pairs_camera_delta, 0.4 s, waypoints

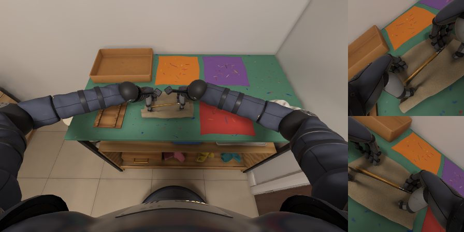R 31 -60 746, -15 60 79, -10 -80 59, 40, tips 15 20 124, 21 75 125, 4 76 125, -13 76 122, -28 78 110. L -105 -56 744, 16 58 80, -11 81 -57, 58, tips 15 -11 124, 21 -84 125, 4 -85 125, -13 -85 122, -27 -84 111. Base. Head 0 58. Camera 1404, 0 -53 -85

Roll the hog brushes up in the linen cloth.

R: position x=+0 y=+5 z=-2 rotation rx=+0.0 ry=+0.0 rz=-0.1 grip=+5 thumb thumb_x=+0 thumb_y=-6 thumb_z=+0 index index_x=+0 index_y=+0 index_z=+0 middle middle_x=+0 middle_y=+0 middle_z=+0 ring ring_x=+0 ring_y=+0 ring_z=+0 little little_x=+0 little_y=+0 little_z=+0 | L: position x=+1 y=+4 z=-1 rotation rx=+0.1 ry=+0.0 rz=+0.0 grip=+4 thumb thumb_x=+1 thumb_y=+5 thumb_z=+0 index index_x=+0 index_y=+0 index_z=+0 middle middle_x=+0 middle_y=+0 middle_z=+0 ring ring_x=+0 ring_y=+0 ring_z=+0 little little_x=+0 little_y=-4 little_z=-1 | base forward=+0 left=+0 turn_left=+0.0 | head pan=+0.1 tilt=+0.0
